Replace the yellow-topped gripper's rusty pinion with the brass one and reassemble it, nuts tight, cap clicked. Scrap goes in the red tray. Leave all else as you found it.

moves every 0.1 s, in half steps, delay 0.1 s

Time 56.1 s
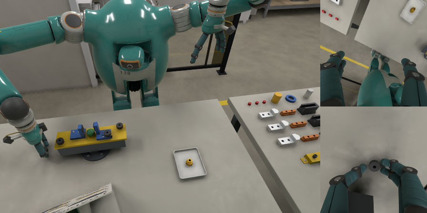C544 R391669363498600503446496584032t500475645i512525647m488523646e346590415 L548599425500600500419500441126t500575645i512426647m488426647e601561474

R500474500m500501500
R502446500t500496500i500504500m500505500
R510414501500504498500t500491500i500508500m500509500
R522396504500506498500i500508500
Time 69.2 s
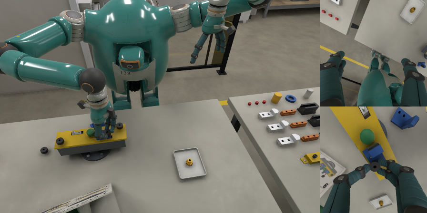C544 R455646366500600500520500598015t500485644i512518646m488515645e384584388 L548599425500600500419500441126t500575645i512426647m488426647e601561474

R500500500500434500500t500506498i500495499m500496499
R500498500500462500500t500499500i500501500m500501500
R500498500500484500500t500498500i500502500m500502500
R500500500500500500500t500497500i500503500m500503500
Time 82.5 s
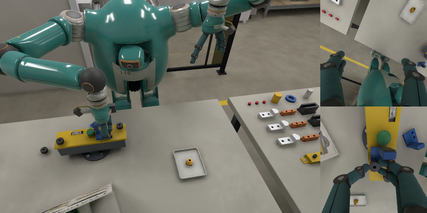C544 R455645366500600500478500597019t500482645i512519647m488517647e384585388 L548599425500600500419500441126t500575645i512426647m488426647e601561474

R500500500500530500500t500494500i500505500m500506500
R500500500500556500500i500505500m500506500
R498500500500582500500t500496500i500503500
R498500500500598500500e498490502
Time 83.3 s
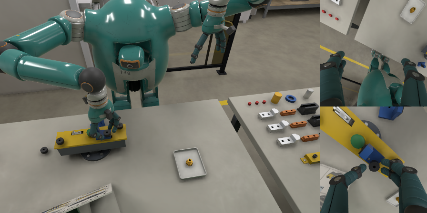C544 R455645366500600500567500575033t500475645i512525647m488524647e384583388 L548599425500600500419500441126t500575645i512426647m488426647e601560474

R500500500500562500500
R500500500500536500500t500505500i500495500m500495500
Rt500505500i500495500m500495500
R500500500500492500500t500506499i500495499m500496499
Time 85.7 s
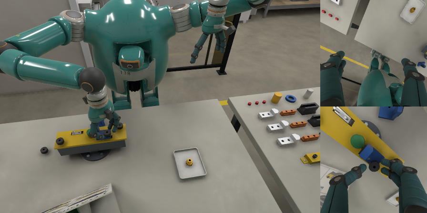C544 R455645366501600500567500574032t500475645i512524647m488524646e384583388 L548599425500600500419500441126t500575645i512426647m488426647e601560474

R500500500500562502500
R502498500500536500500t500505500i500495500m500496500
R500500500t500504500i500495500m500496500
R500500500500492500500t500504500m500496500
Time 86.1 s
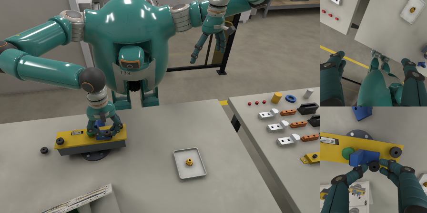C544 R455645366500600500594500535025t500479645i512520647m488521646e384583388 L548599425500600500419500441126t500575645i512426647m488426647e601561474

R500500500500464500500t500505499i500496499m500496499
R500500500500438500500t500513495i500490496m500491497
R502500498500414498500t500517492i500486494m500489495
R502500498500400498500t500514494i500488496m500491497
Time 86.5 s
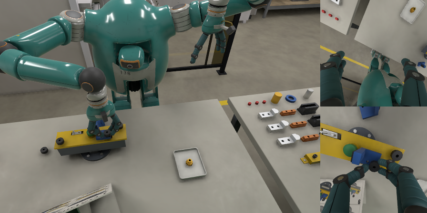C544 R455645366500600500583500556018t500482645i512517646m488517646e384583388 L548599425500600500419500441126t500575645i512426647m488426647e601561474

R502498500500398500500t500515494i500486496m500489497e502498500
R502498500500398500500t500517493i500485495m500487496
R502498500500402500500t500514495i500487496m500490497
R502500500500416500500t500508497i500492497m500494498
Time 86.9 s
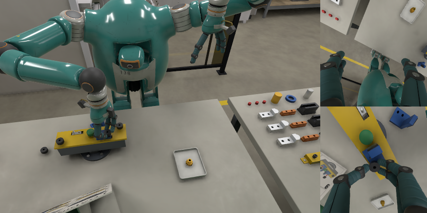C544 R455645366500600500523500597016t500483644i512517646m488516646e384584388 L548599425500600500419500441126t500575645i512426647m488426647e601560474

R500500500500442500500t500501500i500499500m500499500
R500500500500468500500t500499500i500501500m500501500
Rt500498500i500503500m500503500
R500500500500506500500t500497499i500504499m500504499
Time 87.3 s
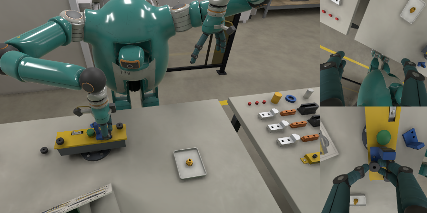C544 R456645366500600500478500597019t500481645i512518647m488517646e384585388 L548599425500600500419500441126t500575645i512426647m488426647e601560474

R498500500500530500500t500495500i500506500m500506500
R498500500500556500500i500505500m500506500
R498500500500582500500
R500500500500598500500t500498500
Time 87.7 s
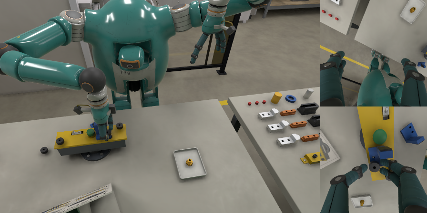C544 R455645366500600500498500600029t500477645i512523647m488522646e384585388 L548599425500600500419500441126t500575645i512426647m488426647e601560474

R500500500500604502500e500490500
R498500500500604502500
R498500500500600500500
R498500502500586500500t500504500i500495500m500496500
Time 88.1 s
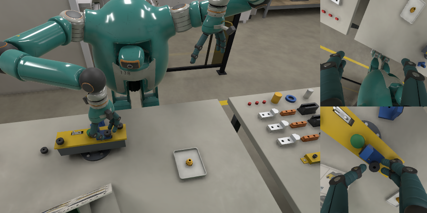C544 R455645366500600500567500574033t500475645i512525647m488524646e384583388 L548599425500600500419500441126t500575645i512426647m488426647e601561474

R498500502500560500500
R500500500500536500500i500495500m500496501
R502500500500516500500t500504501i500495500m500496501
Rt500504500m500496500
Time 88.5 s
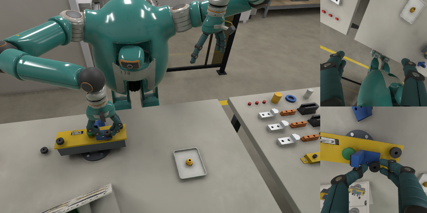C544 R455645366500600500594500535025t500478645i512520647m488521646e384583388 L548599425500600500419500441126t500575645i512426647m488426647e601561474

Rt500502499m500498499
Rt500511496i500491497m500491497
R500500500500490500500t500519492i500484494m500485495
R500500500500464500500t500522490i500482493m500483494
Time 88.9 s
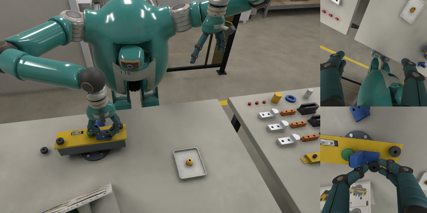C544 R455645366500600500594500534019t500482645i512517647m488518646e384583388 L548599425500600500419500441126t500575645i512426647m488426647e601561474

R500498500500436500500t500520491m500485494
R500498498500412500500t500517492i500485494m500487495
R502498498500398500500t500516494i500487495m500489496
R502498498500392500500t500514494m500490496e502498500
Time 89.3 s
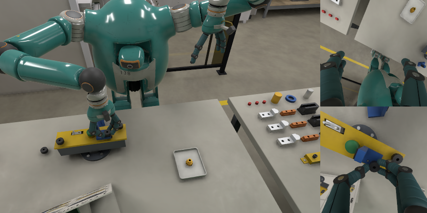C544 R455645366500600500571500570016t500483645i512516646m488516646e384584388 L548599425500600500419500441126t500575645i512426647m488426647e601561474

R502498500500394498500t500514495i500488496m500490497
R502498500500400498500t500513495i500489496m500491497
R500500500500414500500t500508497i500493498m500494498
R500500500500442500500t500501499i500499499m500499499
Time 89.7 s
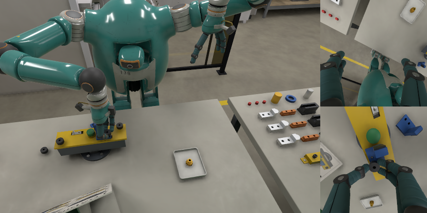C544 R455645366501600500502500600016t500483645i512516646m488516646e384584388 L548599425500600500419500441126t500575645i512426647m488426647e601560474

R500500500500468500500t500499500i500501500m500501500
Rt500498500i500502500m500502500
R500500500500506500500t500497500i500503500m500503500
R500500500500532500500t500495500i500506500m500505500
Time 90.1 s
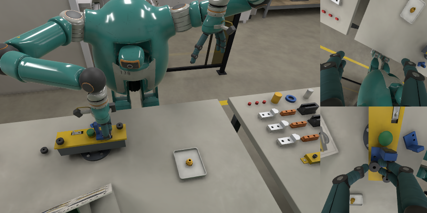C544 R455645366500600500473500596020t500481645i512518647m488518646e384585388 L548599425500600500419500441126t500575645i512426647m488426647e601560474

R500500500500558500500t500495500i500506500m500505500
R498500500500584500500i500504500m500504500
R498500500500602502500
R498500500500608502500e500488500
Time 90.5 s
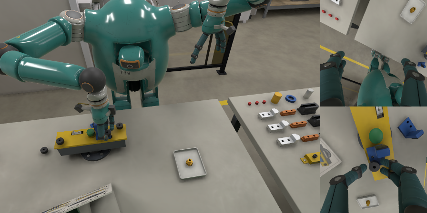C544 R455645366501600500513500599031t500475645i512524647m488523646e384585388 L548599425500600500419500441126t500575645i512426647m488426647e601560474

R500500502500606500500
R498500502500600500500
R498500500500586500500t500504500i500495500m500496500
R500500500500562500500
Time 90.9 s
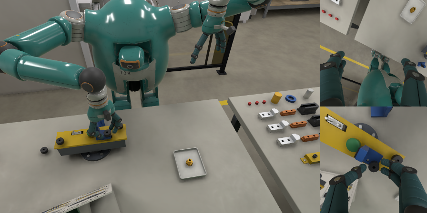C544 R455645366500600500579500562032t500475645i512524647m488524646e384583388 L548599425500600500419500441126t500575645i512426647m488426647e601561474

R500500500500536500500t500504500i500495500m500496500
R500500500500514500500t500504500i500495500m500496500
R500500500500494500500t500501500i500499500m500499500
R500500500500464500500t500505498i500495498m500496499
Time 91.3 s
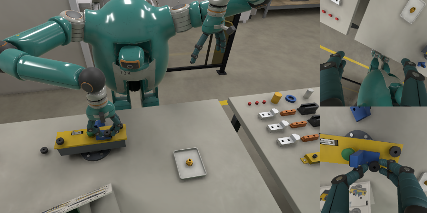C544 R455645366500600500594500534022t500480645i512519647m488519646e384583388 L548599425500600500419500441126t500575645i512426647m488426647e601561474

R500500500500436500500t500515494i500488495m500489496
R502500500500412500500t500519492i500484494m500486495
R502498498500398500500t500517493i500486495
R502498498500392500500t500519492i500485495m500486495
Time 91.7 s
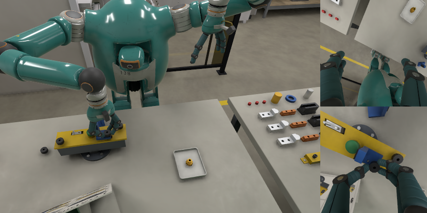C544 R455645366500600500571500570016t500483644i512516646m488516645e384584388 L548599425500600500419500441126t500575645i512426647m488426647e601561474

R502498500500394500500t500520491i500483494m500484494e502498500
R502498500500400500500t500522489i500482492m500483493
R502498500500414498500t500513494i500489496m500489496
R502500500500442498500t500502499i500498499m500498499
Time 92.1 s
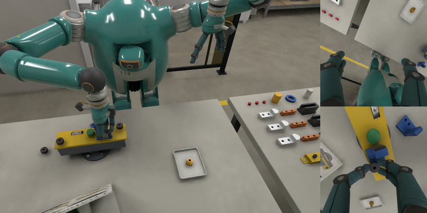C544 R455645366500600500502500600015t500484644i512516646m488516645e384584388 L548599425500600500419500441126t500575645i512426647m488426647e601561474

R500498500500470500500t500499500i500501500m500501500
Rt500498500i500503500m500503500
R500500500500506500500t500497500i500503500m500504500
R500500500500530500500t500496500i500505500m500505500
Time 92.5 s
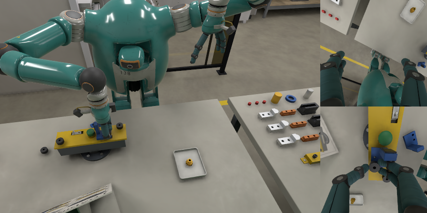C544 R455645366500600500474500596020t500481645i512518646m488518646e384585388 L548599425500600500419500441126t500575645i512426647m488426647e601561474

R498500500500558500500t500495500i500506500m500505500
R498500500500584500500t500496501m500503501
R498500500500602500500i500502500
R498500500500608502500
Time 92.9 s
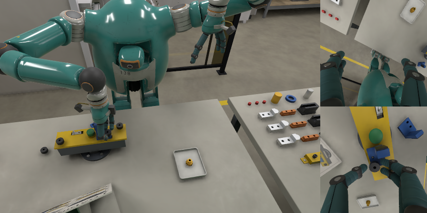C544 R455645366501600500513500599031t500476645i512524646m488523646e384584388 L548599425500600500419500441126t500575645i512426647m488426647e601561474

R498500500500606502500t500499500e500490502
R500500500500600500500
R500500500500586500500t500505500i500496500m500495500
R498502502500562500500t500505500
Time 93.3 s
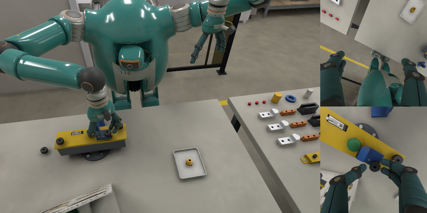C544 R455645366500600500579500562033t500475645i512524646m488524647e384583388 L548599425500600500419500441126t500575645i512426647m488426647e601560474

R500500502500536500500i500496500m500495500
R500498500500516500500t500505500i500496500m500495500
R500500500500494500500i500496500
R500500500500464500500t500504498i500497499m500496498
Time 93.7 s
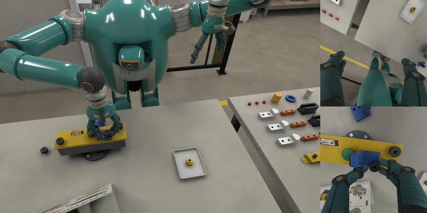C544 R455645366500600500594500534022t500480645i512520646m488519647e384583388 L548599425500600500419500441126t500575645i512426647m488426647e601560474

R500500498500436500500t500511495i500491497m500490496
R500500498500412500500t500516492i500487495m500487494
R502500500500398500500t500517493i500486495m500486495
R502498500500392500500t500519491i500484494m500485494
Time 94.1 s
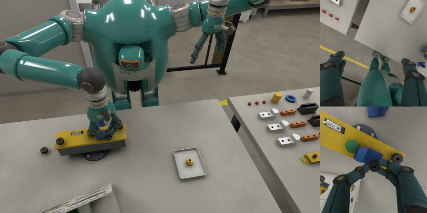C544 R455645366500600500571500570016t500483644i512518646m488516646e384584388 L548599425500600500419500441126t500575645i512426647m488426647e601560474

R502498500500394500500t500522489i500482492m500483493e500498500
R502498500500400500500t500521490
R500498500500414500500t500513494i500488496m500489496
R500500500500442500500t500502500i500498500m500498500
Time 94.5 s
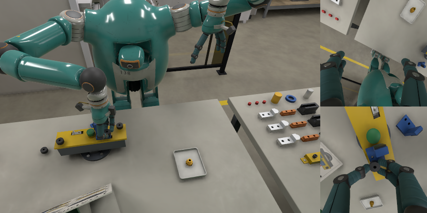C544 R455645366500600500502500600015t500484644i512517646m488515645e384584388 L548599425500600500419500441126t500575645i512426647m488426647e601560474

R500500500500468500500t500499500i500501500m500501500
Rt500498500i500503500m500503500
R500500500500508500500t500497500i500504500m500504500
R500500500500532500500t500497500i500504500m500504500
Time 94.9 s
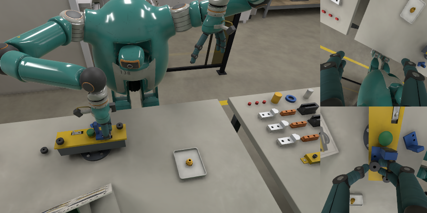C544 R455645366500600500473500596020t500482644i512519646m488517646e384585388 L548599425500600500419500441126t500575645i512426647m488426647e601560474

R500500500500556500500
R498500500500584500500t500497500m500504500
R498500500500602500500t500496500i500501500
R498500500500608500500t500497500e498490500
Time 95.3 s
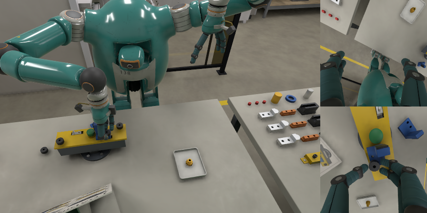C544 R455645366500600500513500599027t500478645i512523646m488521646e384584388 L548599425500600500419500441126t500575645i512426647m488426647e601560474

R498500500500606500500t500498501
R498498502500600500500t500499501m500501501
R500498502500586500500t500503501i500496501m500496501
R500500500500562500500t500504500m500496500
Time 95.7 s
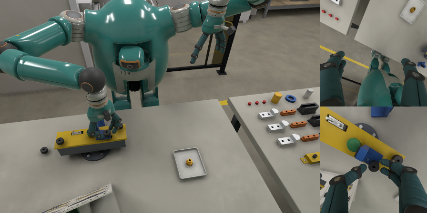C544 R455645366500600500579500562031t500475645i512524646m488524646e384583388 L548599425500600500419500441126t500575645i512426647m488426647e601561474

R500502500500538500500t500505500i500495500m500494500
Rt500505500i500495500m500495500
Rt500506498i500495498m500495498
R500500500500500500500t500514494i500489496m500489496
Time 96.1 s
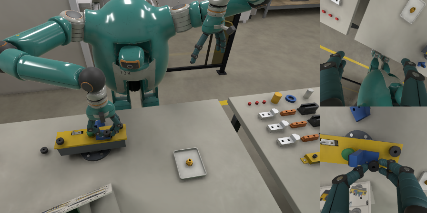C544 R455645366500600500594500534022t500480646i512519647m488518647e384583388 L548599425500600500419500441126t500575645i512426647m488426647e601561474

Rt500514494i500489496m500490496
Rt500516493i500488495m500489496
Rt500518492i500485494m500487495
R500498500500488500500
R502498500500462500500t500519491i500484494m500486494
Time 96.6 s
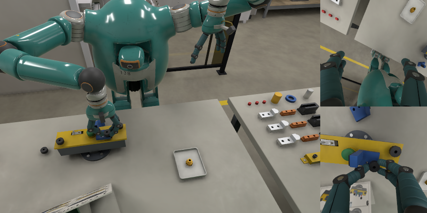C544 R455645366500600500594500534016t500483644i512516646m488515646e384583388 L548599425500600500419500441126t500575645i512426647m488426647e601561474

R502498500500434500500t500519492m500486495
R502498500500408500500
R500498498500394500500
R500498498500390500500e502498500
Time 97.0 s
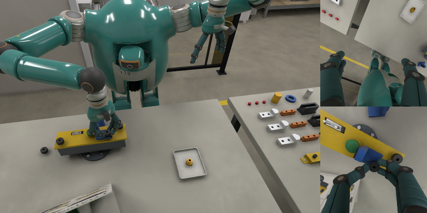C544 R455645366500600500570500572016t500483644i512516646m488515646e384584388 L548599425500600500419500441126t500575645i512426647m488426647e601561474

R502498500500392500500t500517493i500486495m500488495
R502498500500398500500t500516493
R502500500500416500500t500509497i500492498m500493498
R500498500500446500500t500501500i500499500m500499500
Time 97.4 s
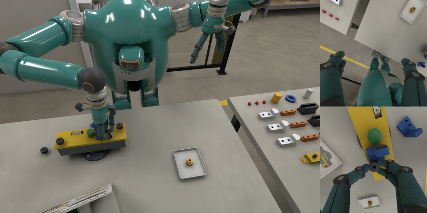C544 R455645366500600500498500600016t500483644i512517646m488515646e384584388 L548599425500600500419500441126t500575645i512426647m488426647e601561474

R500500500500472500500t500499500i500501500m500501500
R500500500t500498500i500502500m500502500
R500500500500508500500t500497499i500503499m500503499
R500500500500532500500t500495500i500505500m500506500
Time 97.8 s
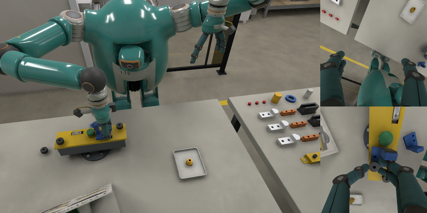C544 R456645366500600500472500596020t500481645i512519647m488517646e384585387 L548599425500600500419500441126t500575645i512426647m488426647e601561474

R498500500500560500500t500495500i500505500m500507500
R498500500500588500500
R498500500500604500500
R498500500500610500500e498490502
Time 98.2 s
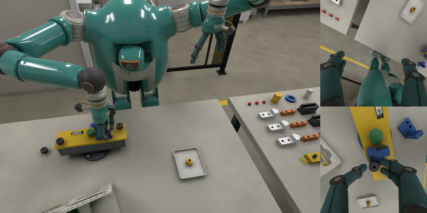C544 R455645366500600500513500599031t500476645i512524646m488524646e384584388 L548599425500600500419500441126t500575645i512426647m488426647e601561474

R498500500500608500500
R500498502500602500500
R500502502500586502500t500504500i500495500m500496500
R500500500500560502500
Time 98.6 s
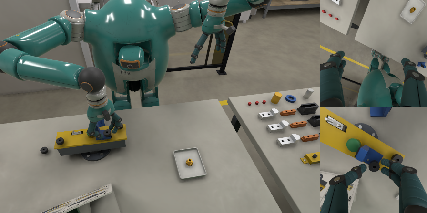C544 R455645366501600500580500560032t500475645i512524647m488525646e384583388 L548599425500600500419500441126t500575645i512426647m488426647e601560474

R500500500500534500500i500495500m500496500
Rt500504500i500495500m500496500
R498500500500488500500m500496500
R500500500500460500500t500503500m500496500
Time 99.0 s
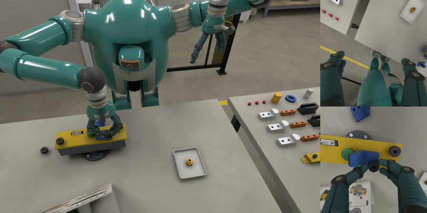C544 R455645366500600500594500534023t500479645i512519647m488520646e384583388 L548599425500600500419500441126t500575645i512426647m488426647e601560474

R502500500500434500500t500507497i500494497m500495498
R502500498500410500500t500515494i500487495m500490496
R502500498500394500500i500489496
R502498500500390498500t500516493i500487495m500490496
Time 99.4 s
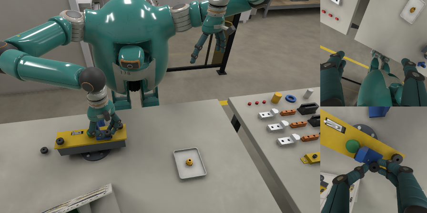C544 R455645366500600500570500572017t500482644i512516646m488517645e384584388 L548599425500600500419500441126t500575645i512426647m488426647e601560474

R502498500500392498500t500518492i500486495m500488496e500498500
R502498500500398500500t500520491i500484494m500486495
R500498500500416500500t500511496i500491497m500492497
R500498500500446500500t500501500i500499500m500499500
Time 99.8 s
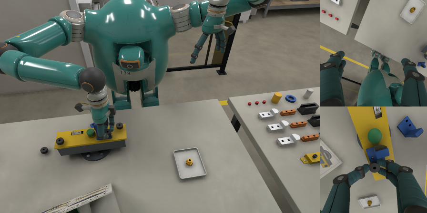C544 R455645366500600500498500600016t500483644i512516646m488517646e384584388 L548599425500600500419500441126t500575645i512426647m488426647e601561474

R500500500500472500500t500498500i500502500m500501500
Rt500497500i500503500m500502500
R500500500500510500500t500497500i500503500m500504500
R500500500500532500500t500497500i500503500
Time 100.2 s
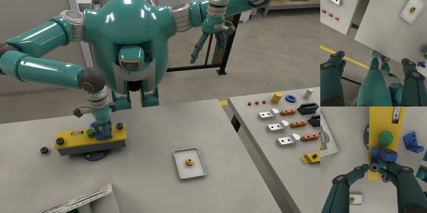C544 R456645366500600500471500596021t500480645i512518646m488518646e384585388 L548599425500600500419500441126t500575645i512426647m488426647e601561474

R498500500500560500500i500503500m500503500
R498500500500588500500t500498500i500503500
R498500500500606502500t500498500i500503500m500502500
R498500500500610502500t500498500
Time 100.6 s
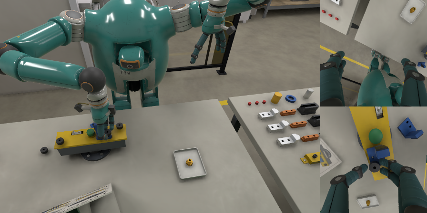C544 R455645366501600500513500599027t500478645i512522646m488522646e384584388 L548599425500600500419500441126t500575645i512426647m488426647e601561474

R500500500500608500500t500498500i500502500m500502500e500490502
R500500500500602500500
R498498500500584500500t500504501i500496501m500496501
R498502502500558500500t500504500i500495500m500496500
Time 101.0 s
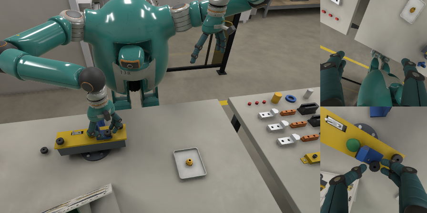C544 R455645366500600500580500560032t500475645i512524646m488524646e384583388 L548599425500600500419500441126t500575645i512426647m488426647e601560474

R500500502500534500500t500504500i500495500m500496500
Rt500505500i500495500m500495500
R500500500500490500500t500506498i500495498m500496499
R500500498500462500500t500515494i500488495m500489496
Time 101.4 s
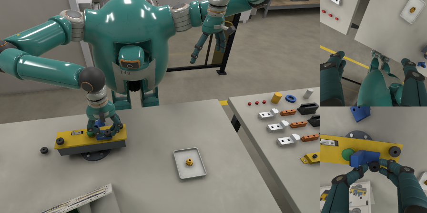C544 R455645366500600500594500534022t500480645i512519647m488519646e384583388 L548599425500600500419500441126t500575645i512426647m488426647e601560474

R500500498500432500500t500522489i500482492m500483493
R502498498500404500500t500522490i500482493m500483493
R502498500500388500500t500522489i500481492m500482493
R502498500500382500500
